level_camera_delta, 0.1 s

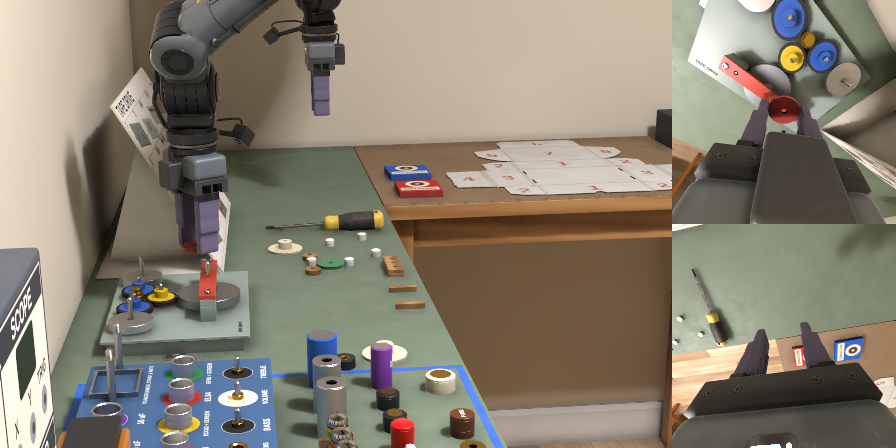R -34 343 2025, 0 100 0, -9 0 100, 46. L -194 423 1432, 0 100 0, -57 0 82, 43. Base. Camera 526, 0 27 96, 100 2 0

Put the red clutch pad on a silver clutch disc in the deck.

R500500500 L473500455500500500490
